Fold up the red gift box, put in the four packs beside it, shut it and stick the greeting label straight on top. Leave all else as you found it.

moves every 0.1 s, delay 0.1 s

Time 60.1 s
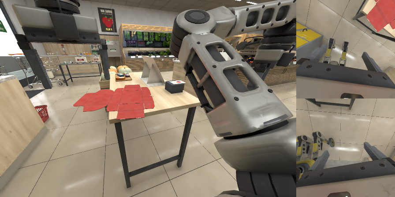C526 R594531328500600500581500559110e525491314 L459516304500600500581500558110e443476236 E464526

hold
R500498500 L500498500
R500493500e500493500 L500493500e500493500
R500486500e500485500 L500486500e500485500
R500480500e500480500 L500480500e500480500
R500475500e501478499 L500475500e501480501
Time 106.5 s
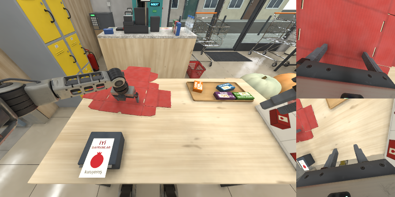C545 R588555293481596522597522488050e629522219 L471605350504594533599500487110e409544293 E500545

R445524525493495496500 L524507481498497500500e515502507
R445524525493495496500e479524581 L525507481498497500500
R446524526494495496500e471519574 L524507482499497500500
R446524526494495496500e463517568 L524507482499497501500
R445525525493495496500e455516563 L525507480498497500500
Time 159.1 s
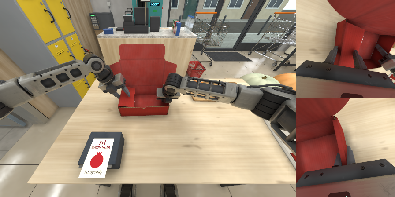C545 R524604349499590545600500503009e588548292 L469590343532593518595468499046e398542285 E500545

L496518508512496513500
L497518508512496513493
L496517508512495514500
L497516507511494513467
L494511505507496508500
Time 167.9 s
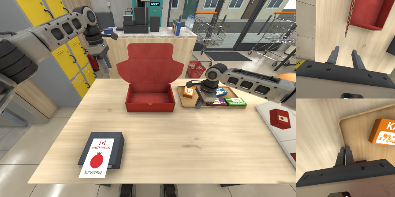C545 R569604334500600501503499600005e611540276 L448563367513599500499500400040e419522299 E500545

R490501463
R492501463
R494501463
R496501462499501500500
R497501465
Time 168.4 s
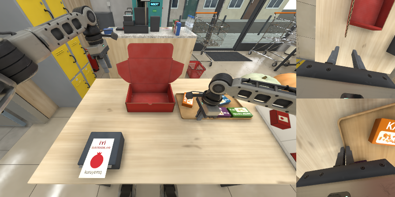C545 R563604315500600501502499600005e617539267 L448563367513599500499500400040e420522299 E500545

R498501478
R500501492499500500515
hold
hold
hold
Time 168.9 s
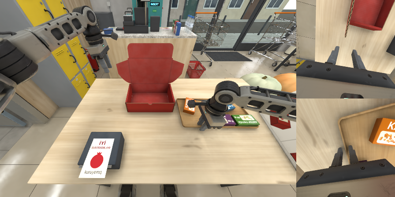C545 R563604305500600500503500600020e620539263 L448563367513599500499500400040e420522299 E500545

R500495501
R503471501
R510449503500500500540
R530452507500498500540
R552468512500496500540
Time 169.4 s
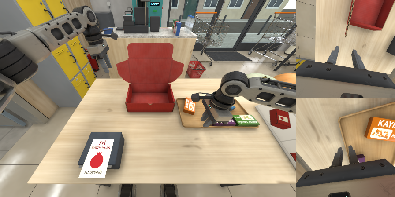C545 R564593306500600500503500600020e621536262 L448563367513599500499500400040e420522299 E500545

R564479515500495500526
R562483513500495500500
R539490508
R514497503
R501500501
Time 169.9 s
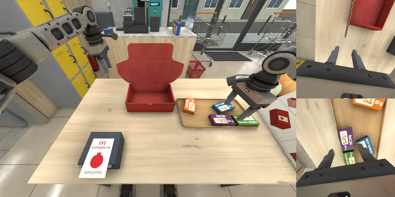C545 R592581312499600500496500600074e627530248 L448563367513599500499500400040e419522299 E500545

hold
hold
R500500500500499500500
hold
hold
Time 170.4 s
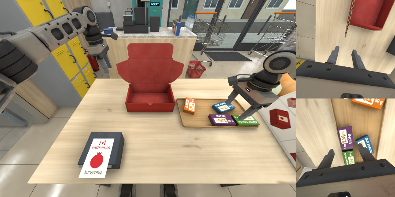C545 R592581312500600500495500600074e627530249 L448563367513599500499500400040e419522299 E500545

R497517501500504500500
R494534501500507500500e499503504
R494543501500506500500
R497539501500504500500
R499530500
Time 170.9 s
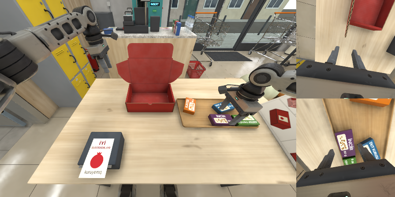C545 R590595312500600500503500600074e626532250 L448563367513599500499500400040e420522299 E500545

R499518500500500500496
R500509500
R500503500501500500496
hold
R500499500500500500496
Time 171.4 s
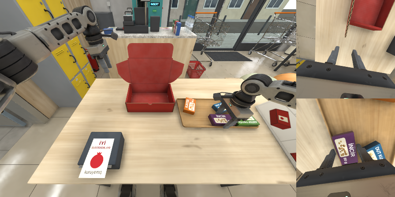C545 R590602312500600500503500600066e626534251 L448563367513599500499500400040e419522299 E500545

hold
R500500500500500500496
hold
R500500500500500500496
hold
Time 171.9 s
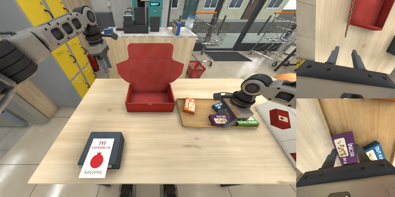C545 R590602312500600500503500600056e626534251 L448563367513599500499500400040e419522299 E500545

R500500500500500500496
hold
R500500500500500500496
R500500500500500500505
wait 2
R500472500
R498445501
R489435503
R477443507
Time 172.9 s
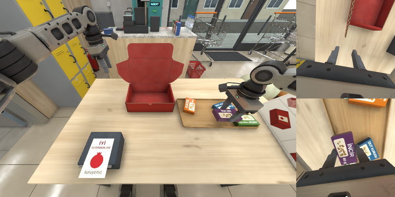C545 R589587313500600501504499600056e626532250 L448563367513599500499500400040e419522299 E500545

R459464513
R444485518e479497546
R436498520
R435501521500499500500
R436502521
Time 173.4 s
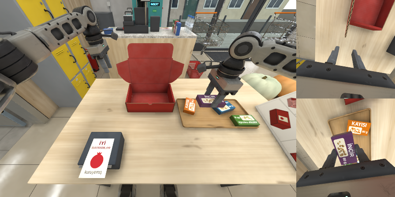C545 R563575321500600500503500600056e617529269 L448563367513599500499500400040e419522299 E500545

R436502521
R436502520e452498540
R436501520
R436501521
R435501521501499501500
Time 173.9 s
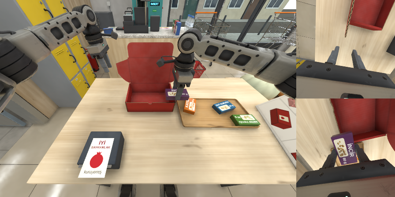C545 R529575332500600500503500600056e592529293 L448563367513599500499500400040e420521299 E500545

R435502521
R436502521
R436502521e430493509
R440501519501499500500
R463500512
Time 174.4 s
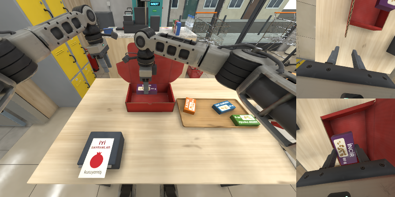C545 R495576343500600500502500600056e558528303 L448563367513599500499500400040e420521299 E500545

R487500505
hold
hold
hold
hold
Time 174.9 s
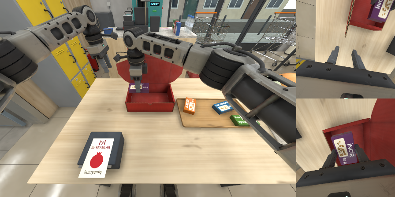C545 R488576345500600501501499600056e546527302 L448563367513599500499500400040e420521299 E500545

R501515500
R500530500
R500538500
R500536501
R500536500
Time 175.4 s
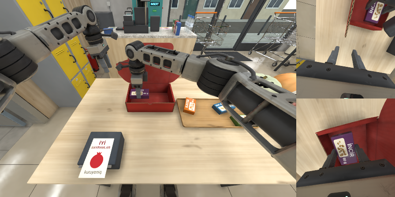C545 R488588345500600500501500600056e546533302 L448563367513599500499500400040e420521299 E500545

R500534500
R500525500
R500514500500500500514
R499505500
R500502500
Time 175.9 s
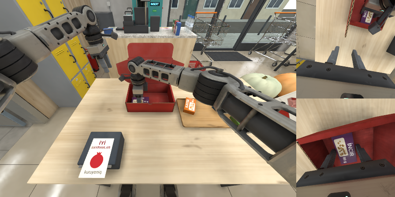C545 R488602345500600500501500600070e545541301 L448563367513599500499500400040e420521299 E500545

hold
hold
hold
R500472500500500500504e503483503
R501444499e507468505
R509434497
